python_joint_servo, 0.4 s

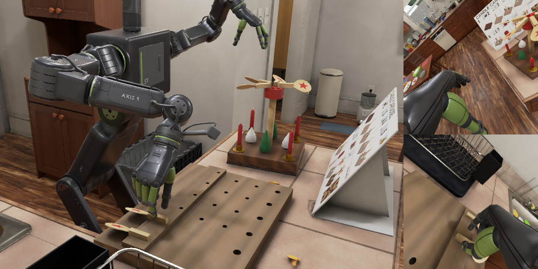R joints 114 73 -124 99 63 -95 119, 427 -523 82, 0 0 -100, -5 -100 0, 14, tips 15 26 125, 15 68 126, 6 43 74, -10 40 66, -21 39 60. L joints 120 83 -71 125 96 -100 42, 341 339 321, 0 0 -100, -100 0 0, 96, tips 15 12 123, 21 -106 124, 4 -106 125, -13 -107 122, -28 -104 102. Torso joints 460. Base. Camera 813 -1186 563, -37 85 -37, 91 41 3
right.servo_j([1.989, 1.268, -2.170, 1.733, 1.093, -1.662, 2.075])
right.gripper.move(0.014)
right.move_thumb(0.015, 0.026, 0.125)
right.move_index(0.015, 0.068, 0.126)
right.move_middle(0.006, 0.043, 0.074)
right.move_ring(-0.010, 0.040, 0.066)
right.move_little(-0.021, 0.039, 0.060)
left.servo_j([2.090, 1.453, -1.242, 2.180, 1.677, -1.749, 0.734])
left.gripper.move(0.096)
left.move_thumb(0.015, 0.012, 0.123)
left.move_index(0.021, -0.106, 0.124)
left.move_middle(0.004, -0.106, 0.125)
left.move_ring(-0.013, -0.107, 0.122)
left.move_little(-0.028, -0.104, 0.102)
torso.move(0.460)
base.move(0.000, 0.000, 0.000)

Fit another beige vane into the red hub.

right.servo_j([1.989, 1.265, -2.169, 1.736, 1.095, -1.665, 2.080])
right.move_little(-0.021, 0.039, 0.059)
